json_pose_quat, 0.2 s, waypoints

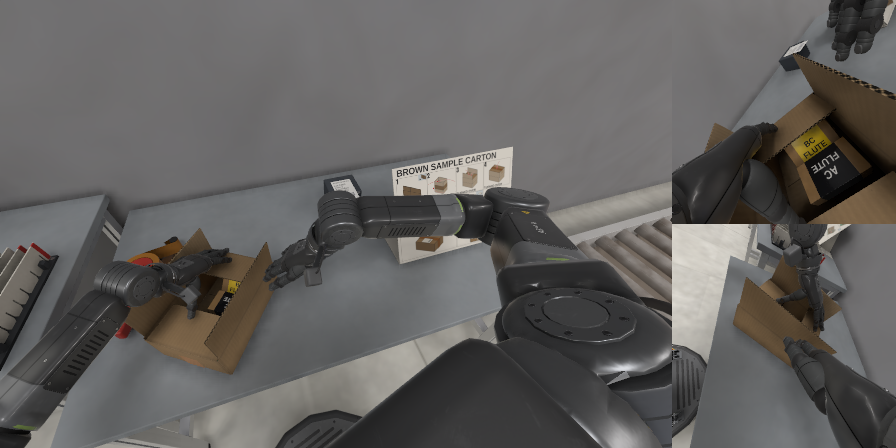R 352 -158 181, -16 -13 -98, 73 66 -21, 30, tips 56 104 74, 27 144 96, 4 153 102, -17 142 101, -39 123 85. L 527 40 103, 3 -3 -100, -67 74 -4, 96, tips 18 31 114, 24 -129 111, 4 -151 105, -17 -139 103, -31 -110 98. Base. Head -32 46. Camera 61 -44 700, 58 -37 -72, -53 -85 0
{"right": {"position": [0.352, -0.158, 0.181], "rotation": [0.045, -0.403, -0.909, 0.094], "gripper": 0.030, "thumb": [0.056, 0.104, 0.074], "index": [0.027, 0.144, 0.096], "middle": [0.004, 0.153, 0.102], "ring": [-0.017, 0.142, 0.101], "little": [-0.039, 0.123, 0.085]}, "left": {"position": [0.527, 0.040, 0.103], "rotation": [0.007, -0.360, 0.933, -0.019], "gripper": 0.096, "thumb": [0.018, 0.031, 0.114], "index": [0.024, -0.129, 0.111], "middle": [0.004, -0.151, 0.105], "ring": [-0.017, -0.139, 0.103], "little": [-0.031, -0.110, 0.098]}, "base": [0.000, 0.000, 0.000], "head": [-0.560, 0.803]}

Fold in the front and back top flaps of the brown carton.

{"right": {"position": [0.356, -0.154, 0.180], "rotation": [0.044, -0.403, -0.909, 0.093], "gripper": 0.029, "thumb": [0.055, 0.104, 0.075], "middle": [0.003, 0.153, 0.103], "ring": [-0.017, 0.145, 0.098]}, "left": {"position": [0.527, 0.038, 0.082], "rotation": [0.001, -0.360, 0.933, 0.004], "thumb": [0.015, 0.031, 0.114], "index": [0.024, -0.123, 0.115], "middle": [0.004, -0.154, 0.101], "little": [-0.031, -0.110, 0.099]}, "head": [-0.558, 0.803]}
